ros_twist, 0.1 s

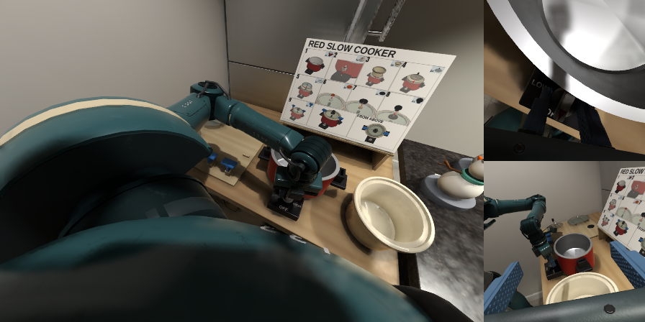R 521 -168 341, -17 97 -18, 99 17 0, 110. L 350 159 63, 11 8 -99, 60 -80 0, 32. Base. Head 50 49. Camera 79 60 504, 42 51 -75, 77 -64 0

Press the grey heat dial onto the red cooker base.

right_twist: {linear: {x: 0.000, y: 0.000, z: 0.000}, angular: {x: 0.00, y: 0.00, z: 0.00}}
right_gripper: {position: 0.110}
left_twist: {linear: {x: 0.000, y: 0.000, z: 0.000}, angular: {x: 0.00, y: 0.00, z: 0.00}}
left_gripper: {position: 0.020}
cmd_vel: {linear: {x: 0.000, y: 0.000}, angular: {z: 0.00}}
head: {pan: 0.00, tilt: 0.00}
